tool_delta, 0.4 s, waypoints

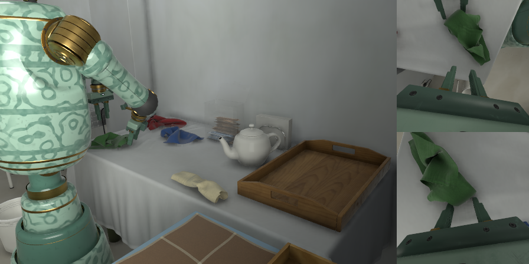R -322 473 1370, -35 90 25, 28 -15 95, 45. L -456 370 1416, 1 100 0, -69 1 -73, 31. Base. Camera 495, -1 31 95, 100 5 0

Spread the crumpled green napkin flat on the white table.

R510502508500500500500 L500500500499500500500 B500500500
